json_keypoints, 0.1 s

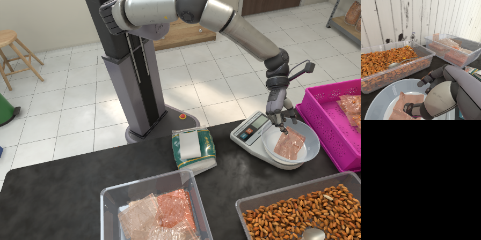R 687 -167 876, 69 -16 -70, -23 -97 0, 24, tips 13 14 105, 13 64 105, 5 37 63, -9 34 55. Camera 676 -667 1418, -40 51 -76, 84 54 -7
{"arm": {"points": [603.9, -147.8, 960.6, 691.9, -146.0, 876.2, 681.9, -188.7, 876.3], "thumb": [12.6, 14.1, 104.6], "index": [12.7, 64.4, 105.4], "middle": [5.5, 36.6, 62.6], "ring": [-8.6, 33.7, 55.2]}}

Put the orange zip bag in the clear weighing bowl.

{"arm": {"points": [583.6, -143.4, 997.9, 671.3, -141.9, 913.1, 661.2, -184.7, 913.2], "thumb": [12.7, 14.7, 104.8], "index": [12.7, 64.3, 105.4], "middle": [5.5, 36.6, 62.2], "ring": [-8.6, 33.5, 55.0]}}
